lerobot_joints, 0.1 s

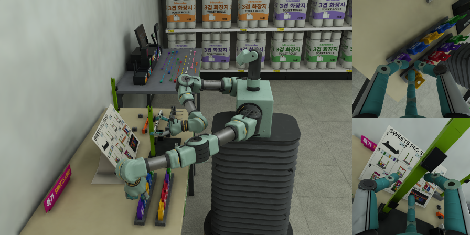R joints 100 -11 -114 112 72 -139 -98, 527 132 217, 99 10 -13, 11 -99 6, 62, tips 0 -39 146, 33 20 147, -34 19 146. L joints 97 59 -105 32 -96 124 -156, 497 558 132, 3 -49 -87, 5 -87 49, 15, tips 0 16 146, 13 -7 146, -13 -8 146. Torso joints 263. Base. Camera 128 1670 1052, 16 -89 -44, -99 -16 -3
{"right_j1.pos": 100.3, "right_j2.pos": -10.8, "right_j3.pos": -114.0, "right_j4.pos": 112.3, "right_j5.pos": 72.1, "right_j6.pos": -139.0, "right_j7.pos": -97.7, "right_grip.pos": 43, "right_thumb_x.pos": 0.0, "right_thumb_y.pos": -38.9, "right_thumb_z.pos": 146.4, "right_index_x.pos": 33.5, "right_index_y.pos": 19.8, "right_index_z.pos": 146.7, "right_middle_x.pos": -33.5, "right_middle_y.pos": 19.3, "right_middle_z.pos": 146.2, "left_j1.pos": 97.1, "left_j2.pos": 58.9, "left_j3.pos": -105.5, "left_j4.pos": 31.8, "left_j5.pos": -96.5, "left_j6.pos": 123.9, "left_j7.pos": -155.6, "left_grip.pos": 10, "left_thumb_x.pos": 0.0, "left_thumb_y.pos": 15.6, "left_thumb_z.pos": 146.5, "left_index_x.pos": 13.3, "left_index_y.pos": -7.4, "left_index_z.pos": 146.4, "left_middle_x.pos": -13.4, "left_middle_y.pos": -7.5, "left_middle_z.pos": 146.4, "t1.pos": 263.0, "forward.pos": 0.0, "left.pos": 0.0, "turn_left.pos": 0.0}

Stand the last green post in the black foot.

{"right_j1.pos": 102.3, "right_j2.pos": -11.3, "right_j3.pos": -111.1, "right_j4.pos": 117.8, "right_j5.pos": 83.5, "right_j6.pos": -145.4, "right_j7.pos": -90.6, "right_grip.pos": 44, "right_thumb_x.pos": 0.0, "right_thumb_y.pos": -38.4, "right_thumb_z.pos": 146.5, "right_index_x.pos": 34.0, "right_index_y.pos": 20.4, "right_index_z.pos": 146.4, "right_middle_x.pos": -33.2, "right_middle_y.pos": 19.5, "right_middle_z.pos": 146.3, "left_j1.pos": 97.1, "left_j2.pos": 59.0, "left_j3.pos": -105.5, "left_j4.pos": 31.9, "left_j5.pos": -96.5, "left_j6.pos": 123.9, "left_j7.pos": -155.6, "left_grip.pos": 11, "left_thumb_x.pos": 0.0, "left_thumb_y.pos": 15.7, "left_thumb_z.pos": 146.5, "left_index_x.pos": 13.5, "left_index_y.pos": -7.7, "left_index_z.pos": 146.6, "left_middle_x.pos": -13.6, "left_middle_y.pos": -7.8, "left_middle_z.pos": 146.5, "t1.pos": 263.0, "forward.pos": 0.0, "left.pos": -0.2, "turn_left.pos": 0.0}
